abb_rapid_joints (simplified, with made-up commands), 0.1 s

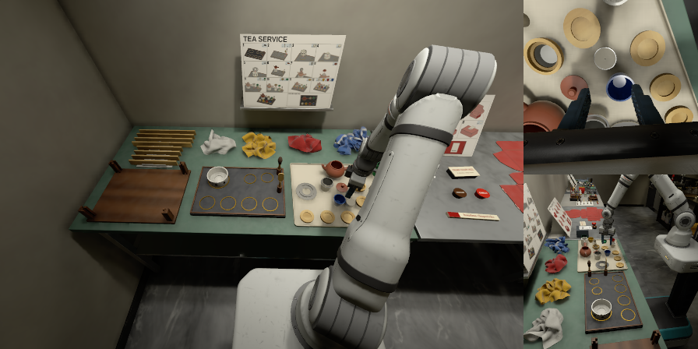R joints 24 39 114 0 27 -88, 499 -193 102, 0 0 -100, -90 44 0, 51. Torso joints 581. Base. Camera 0 152 806, 63 1 -78, 2 -100 0
MoveAbsJ [23.8,38.8,114.4,0.2,27.1,-88.1], v10, fine, tool0;
g_MoveTo 51.0;
Set_torso [580.7];
Set_base [0.0,0.0,0.0];

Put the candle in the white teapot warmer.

MoveAbsJ [26.5,43.7,112.6,-0.2,23.8,-94.0], v300, fine, tool0;
Set_base [0.2,0.0,0.0];
